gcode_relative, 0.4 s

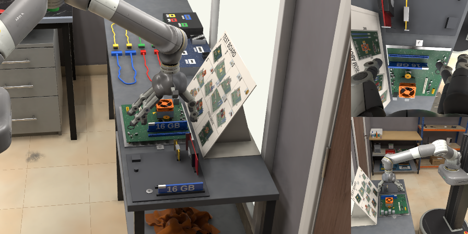R 662 84 89, 0 -1 -100, -100 8 0, 142, tips 0 -84 176, 30 119 162, 0 82 178, -30 123 158. Camera 272 -1519 1106, 21 83 -52, 97 -23 3

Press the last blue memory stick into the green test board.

G91 G1 X-10.8 Y-100.3 Z19.7 A0.2 B-0.6 C0.1 S143.2
M100 (index) 0.0 2.3 -2.7
M100 (ring) 0.0 1.7 -0.6
